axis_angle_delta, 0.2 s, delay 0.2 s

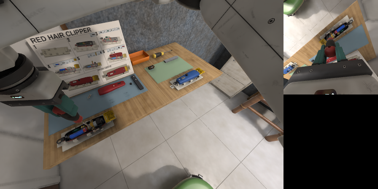R 710 292 1063, 2 -1 -100, 42 91 0, 31. Base. Head -28 54. Camera 507 161 1303, 51 -27 -81, -47 -88 0

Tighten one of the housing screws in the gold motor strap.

position: 0.0 -0.4 0.0; rotation: 0.00 0.00 1.00 53.7; gripper: 2.6
base: 0.0 0.0 0.0
